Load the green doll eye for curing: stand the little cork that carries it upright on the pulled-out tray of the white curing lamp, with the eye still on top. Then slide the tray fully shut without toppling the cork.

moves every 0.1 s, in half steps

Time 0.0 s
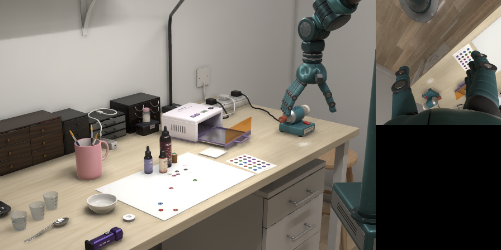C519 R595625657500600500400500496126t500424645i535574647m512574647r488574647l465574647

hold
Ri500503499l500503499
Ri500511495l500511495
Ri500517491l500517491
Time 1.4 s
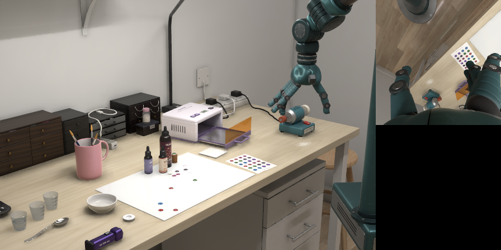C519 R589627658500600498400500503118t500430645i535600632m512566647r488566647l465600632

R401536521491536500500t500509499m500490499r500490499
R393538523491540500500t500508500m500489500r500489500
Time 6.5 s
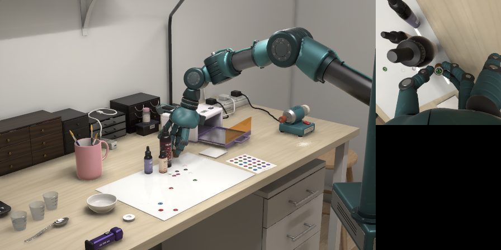C519 R491666679472595488469503595016t500481644i535600632m512515647r488516646l465600632

R541420533500512500500
R552438552500524500500
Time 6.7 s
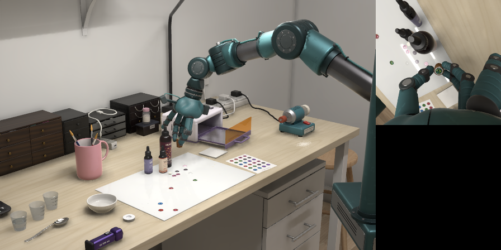C519 R494657681471595489472503596016t500481644i535600631m512515647r488516647l465600631

R562460571500534500500
R569474584500538500500
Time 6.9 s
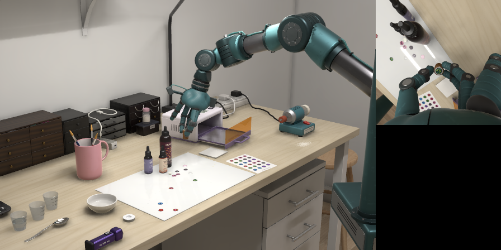C519 R500653688470595492483503598016t500481644i535600631m512515647r488516647l465600631

R570486591500540500500
R567490592500540500500
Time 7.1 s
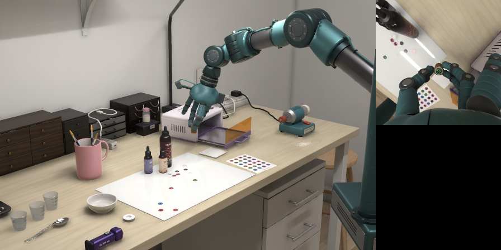C519 R507651697469595496496503600016t500481644i535600631m512515647r488516647l465600631

R565494591500542500500
R565492591500542500500
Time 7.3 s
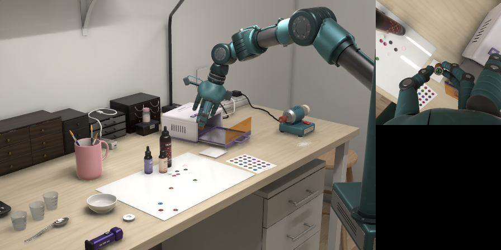C519 R514650705469595500510503599016t500481644i535600631m512515647r488516647l465600631

R567492592500542500500
R568492590500542500500
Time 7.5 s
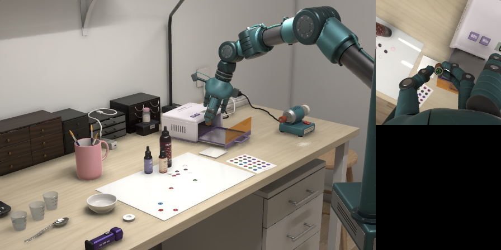C519 R521649714469595504524504597016t500481644i535600631m512515647r488516647l465600631

R566494589501542498500
R563496587501542498500
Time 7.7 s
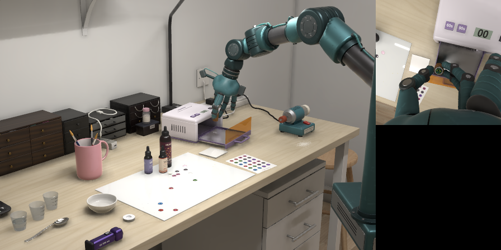C519 R528649723470595508538504592016t500481644i535600631m512515647r488516647l465600631

R554508582501542498500
R542522574502538501500
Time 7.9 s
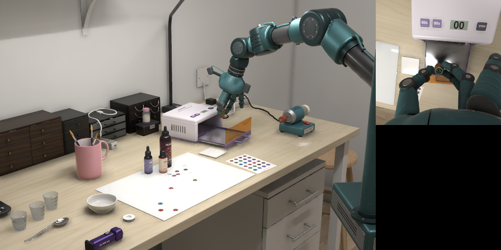C519 R534649731472595513551504586016t500481644i535600631m512515647r488516647l465600631

R526546563502526501500
R514562555500514500500
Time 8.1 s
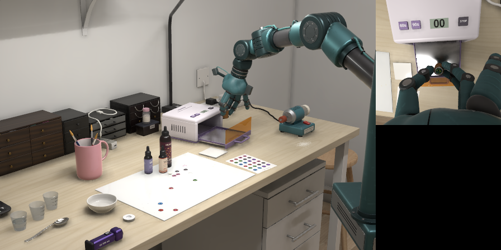C519 R537652738473595516559504580016t500481644i535600631m512515647r488516647l465600631

R501564537500506500500
R493550521
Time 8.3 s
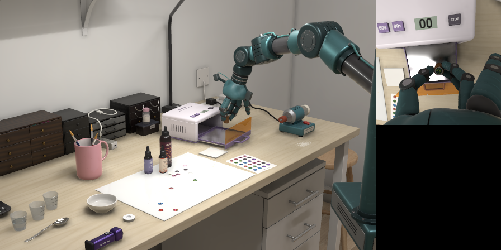C519 R537659742474595516561504579016t500481644i535600631m512515647r488516647l465600631

R494526508
hold
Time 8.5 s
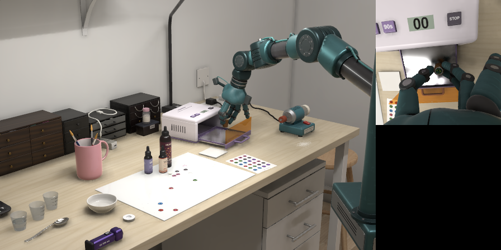C519 R537663743474595516562504579016t500481644i535600631m512515647r488516647l465600631

hold
hold
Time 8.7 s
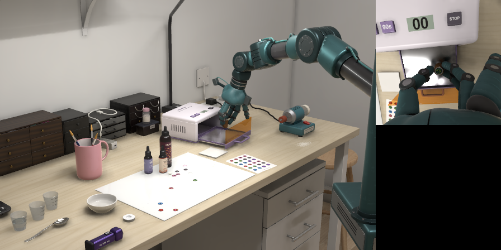C519 R537663743473595516562504579016t500481644i535600631m512515647r488516647l465600631

R500500500
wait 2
R496514503
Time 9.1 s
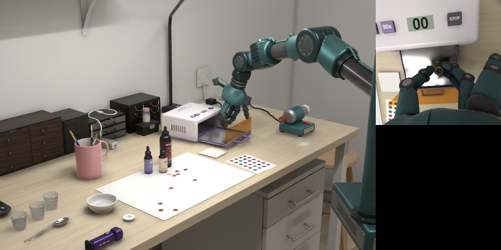C519 R537663743473595517562504579016t500481644i535600631m512515647r488516647l465600631

R493526505
R491532504
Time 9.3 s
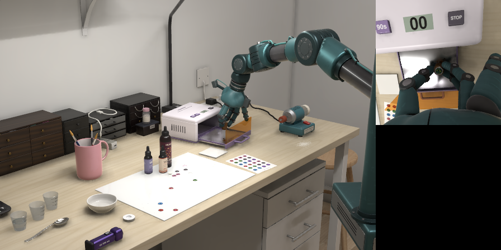C519 R536666744473595516562504579016t500481644i535600631m512515647r488516647l465600631

R494524503
R495518504
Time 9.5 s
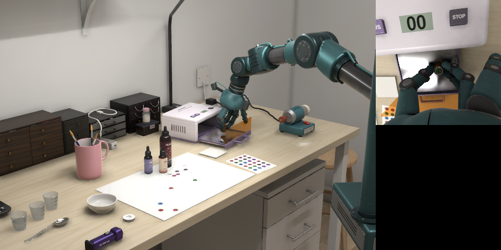C519 R535668744473595516562504579016t500481644i535600631m512515647r488516647l465600631

R496514503
hold
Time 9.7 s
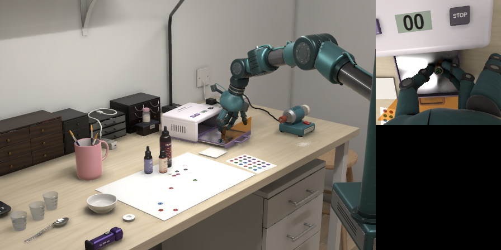C519 R535669744473595516562504579016t500481644i535600631m512515647r488516647l465600631

hold
R500500500
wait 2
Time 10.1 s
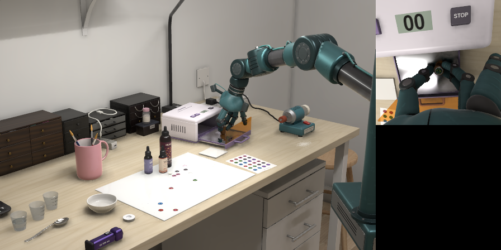C519 R535670744473595516562504579016t500481644i535600631m512515647r488516647l465600631

hold
Rt500501500r500499500
Rt500499500m500501500r500501500
hold
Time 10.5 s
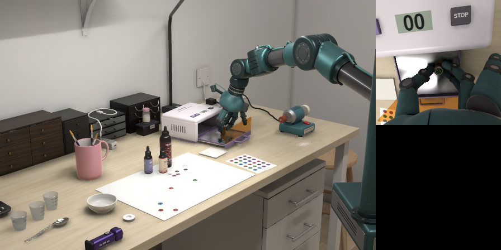C519 R535670744473595516562504579017t500481644i535600631m512516647r488516647l465600631

Rt500498500m500502500r500502500
Rt500498500m500502500r500502500
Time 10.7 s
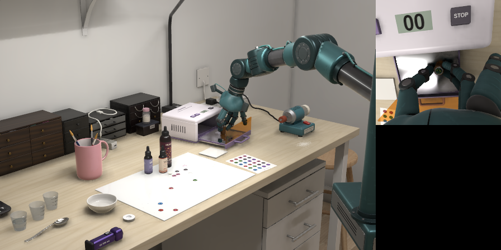C519 R535670744473595516562504579018t500480644i535600631m512516647r488517647l465600631

Rt500495500i500501499m500506500r500506500l500501499
Rt500492500m500509500r500508500
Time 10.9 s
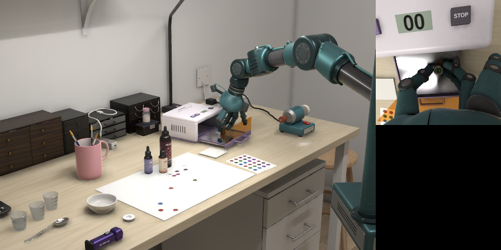C519 R535670744473595516562504579023t500478645i535600631m512519647r488520647l465600631

Ri500502498l500502498
hold
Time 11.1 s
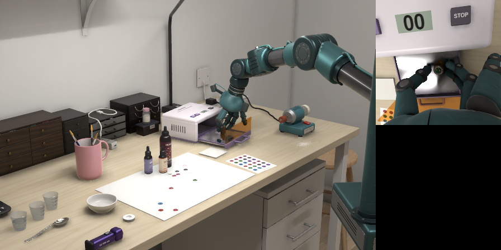C519 R535670744473595517562504579032t500474645i535600632m512524647r488524647l465600632

Ri500503497l500503497
hold
Ri500504497l500504497
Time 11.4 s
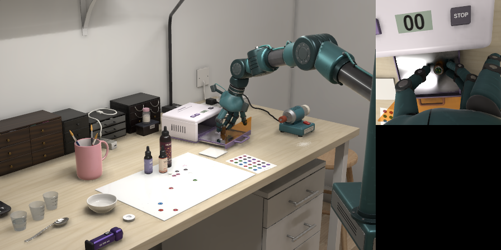C519 R535670744473595516562504579035t500472645i535600632m512526647r488525647l465600632

hold
Ri500502498l500502498
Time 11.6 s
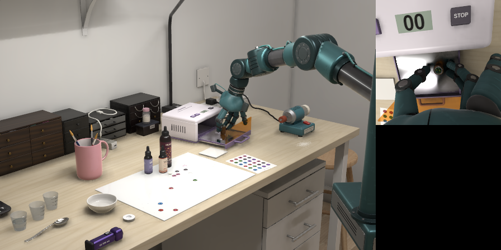C519 R535670744473595516562504579035t500472645i535602630m512526647r488525647l465602630

hold
hold
R505484498
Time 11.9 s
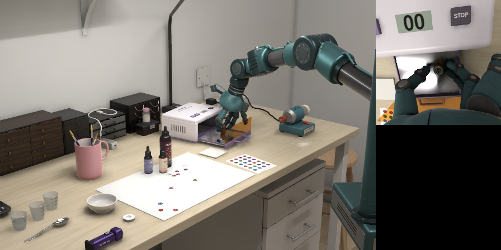C519 R535670744473595516562504579035t500472645i535602629m512526647r488525647l465602629

R510464494
R518436487
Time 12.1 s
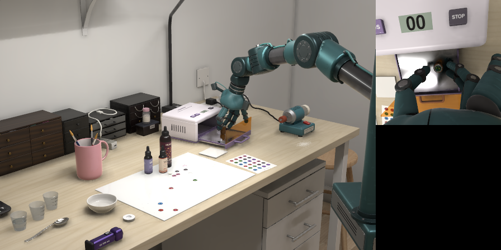C519 R536666744473595517562503579035t500472645i535602629m512526647r488525647l465602629

R523426478
R536428458497500496500
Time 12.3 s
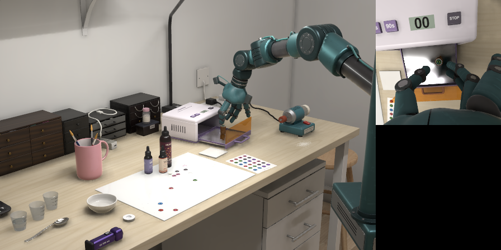C519 R538659742473595517562503579035t500472645i535602629m512526647r488525647l465602629

R547450436495502493500
R556472419494502490500
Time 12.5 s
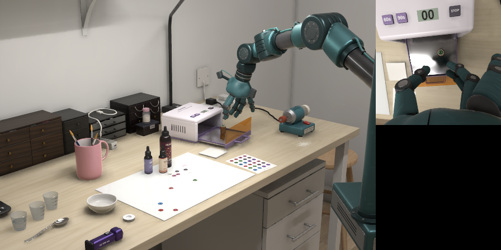C519 R542654736475596516562503578035t500472645i535602629m512526647r488525647l465602629

R560490412492504489500
R559502409490504488500
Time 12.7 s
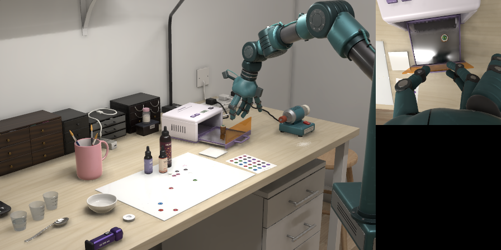C519 R548652728478597514563503578035t500472645i535602629m512526647r488525647l465602629

R554512413490504488500
R541538434490502488500
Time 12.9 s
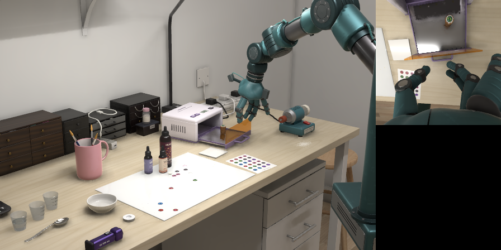C519 R553653719482598511564503577035t500472645i535602629m512526647r488525647l465602629

R526564459490502488500
R508582484491502491500
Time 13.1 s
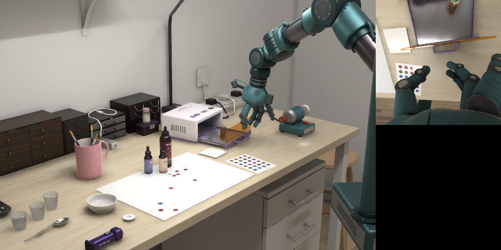C519 R556659714486599508565503576035t500472645i535602629m512526647r488525647l465602629

R500582496493502492500
R494568503494502495500
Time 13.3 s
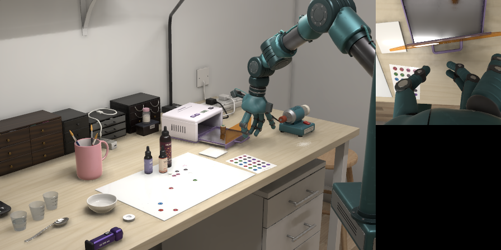C519 R556667713488599506565503576035t500472645i535602629m512526647r488525647l465602629

R491548504
R493522505
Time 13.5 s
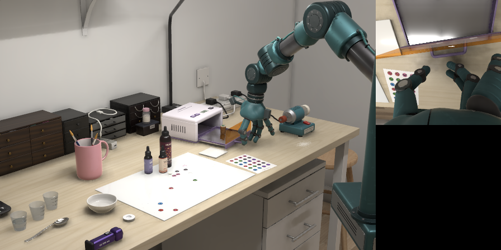C519 R556672714490599504566504575035t500472645i535602629m512526647r488525647l465602629

hold
hold
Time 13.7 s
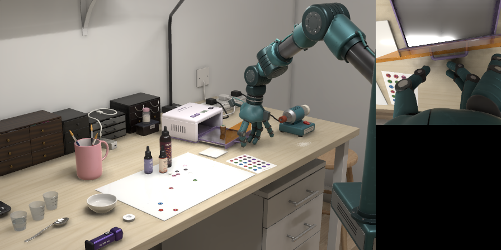C519 R555673714489599504566504575035t500472645i535602629m512526647r488525647l465602629

hold
R494500503
R486500509
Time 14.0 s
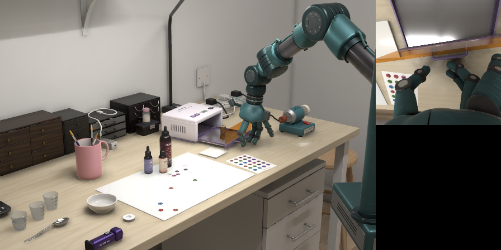C519 R555673714489599504566504575035t500472645i535602629m512526647r488525647l465602629

R480500512
R476500515
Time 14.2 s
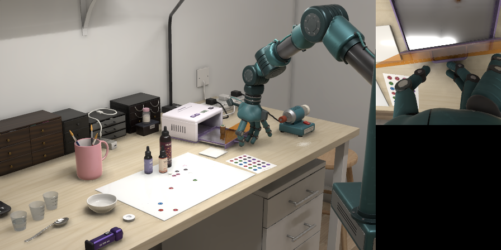C519 R553673716490599504566504575035t500472645i535602629m512526647r488525647l465602629

R467500521
R458500528
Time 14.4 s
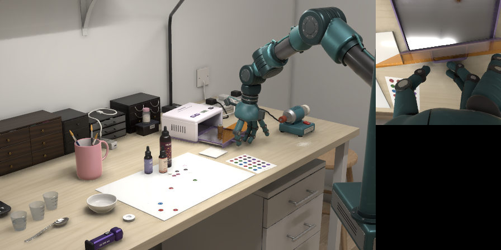C519 R550673717490599504566504575035t500472645i535602629m512526647r488525647l465602629

R452502531
R449500532
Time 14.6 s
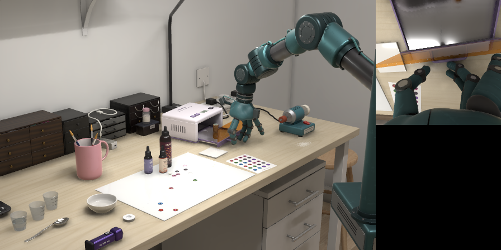C519 R546673720490599504566504575035t500472645i535602629m512526647r488525647l465602629

R449500532
R448500534
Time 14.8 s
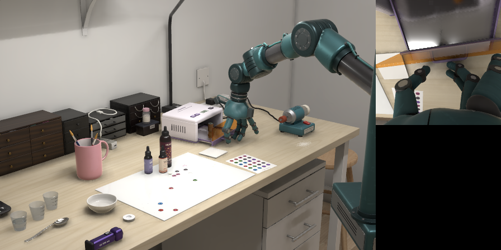C519 R541673724490599504566504575035t500472645i535602629m512526647r488525647l465602629

R449502532m500499500
R452502531
